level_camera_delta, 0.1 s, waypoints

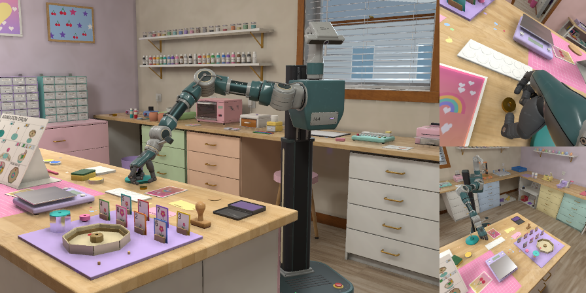R -302 445 1745, 8 99 -13, -80 -1 -60, 24, tips 16 20 107, 17 74 108, 6 43 74, -10 40 66, -22 39 60. Base. Camera 459, 0 16 99, 100 0 0

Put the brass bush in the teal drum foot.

R501500500492503494501t500500500m500500500r500499499l500500500 B500500500
